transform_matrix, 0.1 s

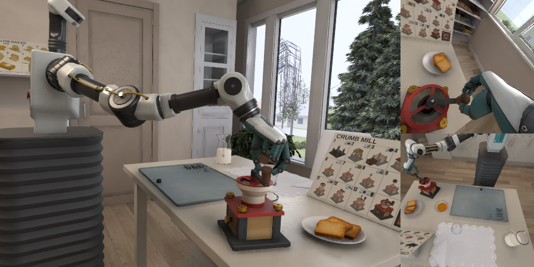R 423 -776 973, 1 8 -100, 64 -77 -6, 25, tips 15 25 125, 24 64 126, 6 65 125, -10 43 56, -22 42 51. Base. Camera -92 -1284 1143, 52 85 -12, 86 -52 3
matrix: 0.769 0.639 0.005 0.423 0.636 -0.767 0.081 -0.776 0.056 -0.059 -0.997 0.973; gripper: 0.025; thumb: 0.015 0.025 0.125; index: 0.024 0.064 0.126; middle: 0.006 0.065 0.125; ring: -0.010 0.043 0.056; little: -0.022 0.042 0.051
base: 0.000 0.000 0.000

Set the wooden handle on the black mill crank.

matrix: 0.769 0.639 0.005 0.423 0.636 -0.767 0.081 -0.775 0.056 -0.059 -0.997 0.980; gripper: 0.030; thumb: 0.015 0.021 0.125; index: 0.024 0.069 0.125; middle: 0.006 0.069 0.125
